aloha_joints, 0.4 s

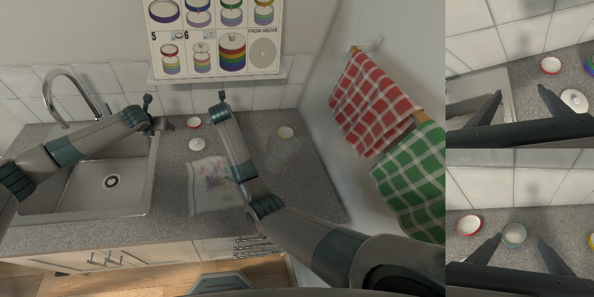R joints 30 -11 -16 81 -21 -81 30, 769 -78 981, 59 -14 -79, -24 -97 0, 94. L joints 56 37 -73 91 34 -61 52, 768 212 988, 60 -7 -80, -13 -99 -1, 94. Torso joints 916. Base. Head -5 52. Camera 131 -4 1633, 61 -6 -79, -9 -100 0
[0.973, 0.641, -1.271, 1.588, 0.591, -1.061, 0.914, 0.73, 0.524, -0.199, -0.274, 1.422, -0.368, -1.407, 0.524, 0.74, 0.916, 0.000, 0.000, 0.000, -0.088, 0.909]

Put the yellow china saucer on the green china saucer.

[0.974, 0.641, -1.271, 1.586, 0.591, -1.061, 0.914, 0.73, 0.482, -0.182, -0.315, 1.495, -0.523, -1.537, 0.778, 0.74, 0.915, 0.000, 0.000, 0.000, -0.089, 0.909]
